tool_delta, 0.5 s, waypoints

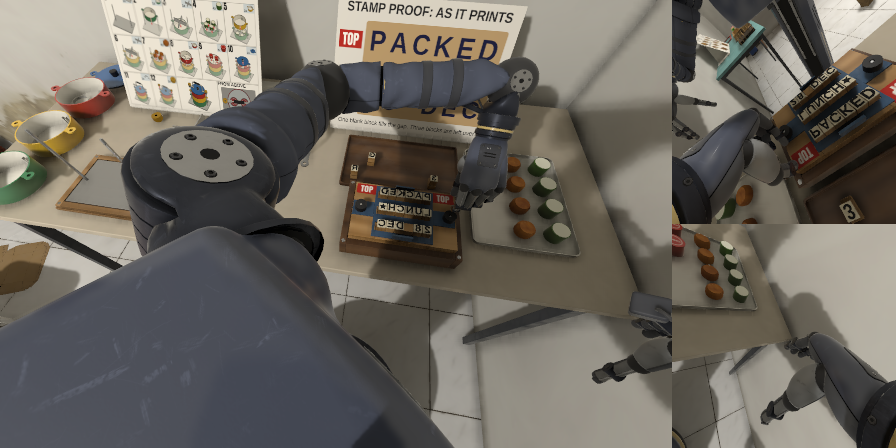R 420 437 40, 0 100 0, 83 0 56, 96, tips 15 -12 123, 21 106 124, 4 106 125, -13 107 122, -28 104 102. L 247 467 325, 0 100 0, 24 0 97, 16, tips 16 -23 124, 15 -64 124, 6 -43 74, -10 -40 65, -21 -39 59. Base. Head 56 60. Camera 547, 0 87 50, 100 0 0

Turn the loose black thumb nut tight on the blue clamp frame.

R500500500 L496482501500500500507t500500500i499485502m500500500r500500500l500500500 B500500500 E500500
